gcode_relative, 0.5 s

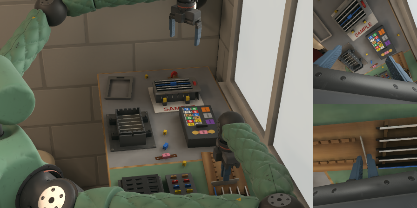R 650 -371 47, 0 0 -100, -61 -80 0, 12. L 915 30 341, 0 0 -100, 0 -100 0, 110. Base. Camera -450 -1016 1127, 64 55 -54, 66 -75 1

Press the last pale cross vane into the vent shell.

T1 G91 G1 X-0.8 Y-0.3 Z-11.4 A0.0 B0.0 C0.0 S0.0
